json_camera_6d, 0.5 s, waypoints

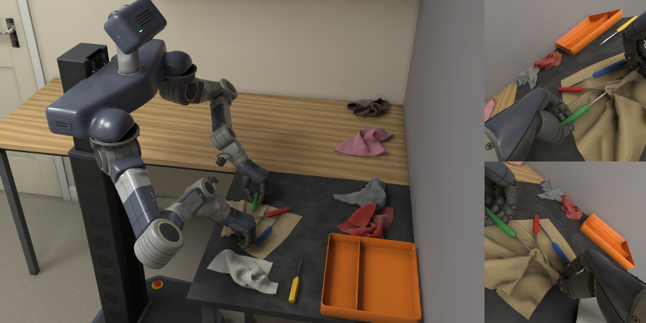R 4 241 1695, 5 79 61, 100 -3 -4, 0, tips 21 45 123, 22 59 128, 7 45 123, -12 47 121, -28 49 109. L 47 126 1853, 3 90 43, -95 -11 30, 11, tips 17 -33 125, 22 -60 126, 5 -58 125, -13 -56 122, -27 -55 109. Base. Camera 1129, -1 -84 -54
{"right": {"position": [0.004, 0.241, 1.695], "rotation": [0.015, -0.614, 0.789, 0.999, -0.027, -0.040], "gripper": 0.000, "thumb": [0.021, 0.045, 0.123], "index": [0.022, 0.059, 0.128], "middle": [0.007, 0.045, 0.123], "ring": [-0.012, 0.047, 0.121], "little": [-0.028, 0.049, 0.109]}, "left": {"position": [0.047, 0.126, 1.853], "rotation": [-0.322, 0.419, -0.849, -0.946, -0.112, 0.303], "gripper": 0.011, "thumb": [0.017, -0.033, 0.125], "index": [0.022, -0.060, 0.126], "middle": [0.005, -0.058, 0.125], "ring": [-0.013, -0.056, 0.122], "little": [-0.027, -0.055, 0.109]}, "base": [0.000, 0.000, 0.000]}

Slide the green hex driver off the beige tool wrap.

{"right": {"position": [0.004, 0.243, 1.693], "rotation": [0.019, -0.608, 0.794, 0.999, -0.024, -0.042], "gripper": 0.000, "thumb": [0.021, 0.081, 0.100], "index": [0.018, 0.026, 0.113], "middle": [0.005, 0.039, 0.119], "ring": [-0.012, 0.047, 0.121], "little": [-0.028, 0.049, 0.109]}, "left": {"position": [0.048, 0.125, 1.855], "rotation": [-0.319, 0.425, -0.847, -0.947, -0.111, 0.301], "gripper": 0.000, "thumb": [0.014, -0.074, 0.103], "index": [0.019, -0.035, 0.115], "middle": [0.005, -0.047, 0.120], "ring": [-0.012, -0.052, 0.120], "little": [-0.027, -0.055, 0.109]}, "base": [0.000, 0.000, 0.000]}
